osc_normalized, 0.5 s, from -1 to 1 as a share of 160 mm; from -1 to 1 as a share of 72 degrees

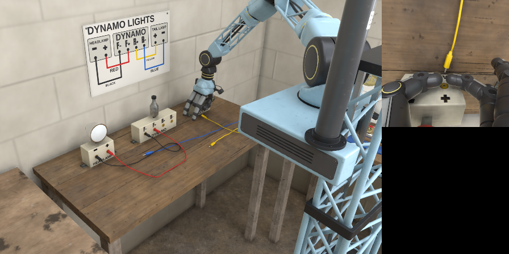R 799 -205 886, 5 9 -99, -16 98 8, 5, tips 0 -17 158, 30 95 176, 0 11 161, -30 95 176. Base. Camera -369 865 1692, 66 -56 -50, -64 -77 3

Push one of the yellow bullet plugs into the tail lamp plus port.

[-0.024, -0.004, -0.035, 0.009, -0.050, -0.013, 0.80, 0.000, -0.013, 0.001, 0.000, 0.169, -0.107, 0.000, 0.037, -0.005, 0.000, 0.165, -0.104, 0.000, 0.000, 0.000]
